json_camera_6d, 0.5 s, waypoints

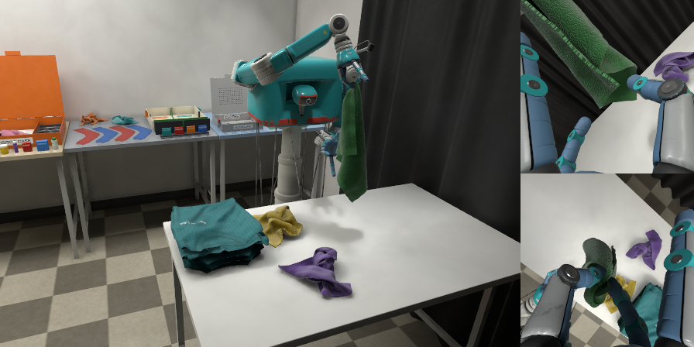R 331 -309 1350, 28 96 8, -93 29 -22, 0, tips 0 -10 121, 85 0 117, 0 4 118, -75 0 122. L 318 -79 1582, 12 37 -92, -99 1 -12, 59, tips 0 37 123, 91 0 113, 0 -36 123, -96 0 109. Base. Camera 1615, 3 -92 -39
{"right": {"position": [0.331, -0.309, 1.350], "rotation": [0.238, 0.015, -0.971, -0.930, 0.293, -0.223], "gripper": 0.000, "thumb": [0.000, -0.010, 0.121], "index": [0.085, 0.000, 0.117], "middle": [0.000, 0.004, 0.118], "ring": [-0.075, 0.000, 0.122]}, "left": {"position": [0.318, -0.079, 1.582], "rotation": [0.037, -0.928, -0.371, -0.992, 0.009, -0.123], "gripper": 0.059, "thumb": [0.000, 0.037, 0.123], "index": [0.091, 0.000, 0.113], "middle": [0.000, -0.036, 0.123], "ring": [-0.096, 0.000, 0.109]}, "base": [0.000, 0.000, 0.000]}

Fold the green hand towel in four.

{"right": {"position": [0.331, -0.309, 1.350], "rotation": [0.237, 0.015, -0.971, -0.930, 0.293, -0.222], "gripper": 0.000, "thumb": [0.000, 0.009, 0.108], "index": [0.085, 0.000, 0.118], "middle": [0.000, -0.017, 0.101], "ring": [-0.075, 0.000, 0.122]}, "left": {"position": [0.327, -0.064, 1.544], "rotation": [0.037, -0.917, -0.398, -0.978, 0.049, -0.203], "gripper": 0.059, "thumb": [0.000, 0.037, 0.123], "index": [0.094, 0.000, 0.110], "middle": [0.000, -0.036, 0.123], "ring": [-0.095, 0.000, 0.109]}, "base": [0.000, 0.000, 0.000]}
